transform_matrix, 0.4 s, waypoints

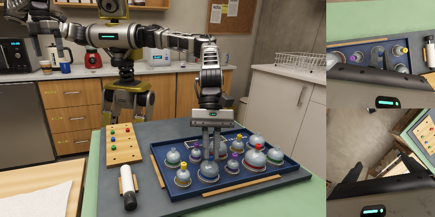R 393 -90 1130, 0 0 -100, 0 100 0, 110. L 536 584 907, 48 14 -87, 27 -96 0, 14. Base. Camera 956 593 1207, -87 -30 -38, -33 94 0
right matrix: -1.000 0.002 0.001 0.393 0.002 1.000 0.000 -0.090 -0.001 0.000 -1.000 1.130; gripper: 0.110
left matrix: 0.833 0.272 0.481 0.536 0.235 -0.962 0.138 0.584 0.501 -0.002 -0.866 0.907; gripper: 0.014
base: 0.000 0.000 0.000

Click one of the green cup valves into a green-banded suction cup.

right matrix: -1.000 0.002 0.000 0.393 0.002 1.000 0.000 -0.090 0.000 0.000 -1.000 1.130
left matrix: 0.833 0.272 0.482 0.536 0.235 -0.962 0.137 0.583 0.502 -0.001 -0.865 0.912; gripper: 0.030
